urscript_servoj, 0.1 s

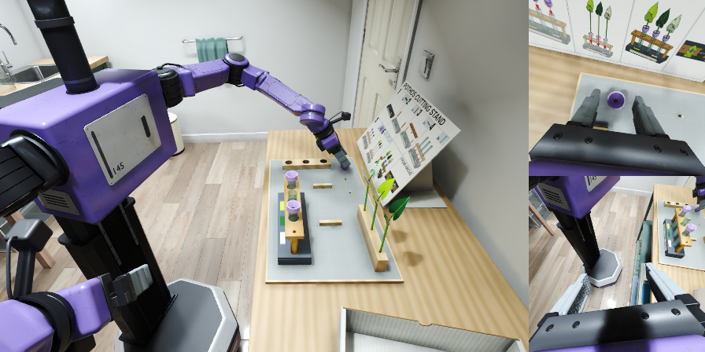R joints 119 93 72 109 96 129 -146, 345 -328 1107, -31 69 -66, 83 54 17, 94. L joints 87 72 73 94 44 53 41, 602 456 880, 55 16 -82, 28 -96 0, 56. Torso joints 766. Base. Camera 642 -479 1449, -29 77 -57, 95 31 -6
servoj([2.0798, 1.6182, 1.2546, 1.9026, 1.6730, 2.2550, -2.5514]) # right
rq_move(0) # right
servoj([1.5195, 1.2562, 1.2689, 1.6328, 0.7631, 0.9274, 0.7134]) # left
rq_move(103) # left
set_torso([0.766])
set_base([0.000, 0.000, 0.0000])

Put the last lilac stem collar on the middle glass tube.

servoj([2.0803, 1.6199, 1.2549, 1.9041, 1.6726, 2.2558, -2.5514]) # right
servoj([1.4835, 1.2154, 1.2592, 1.5765, 0.7645, 0.8718, 0.7479]) # left
set_base([0.000, 0.000, 0.0002])
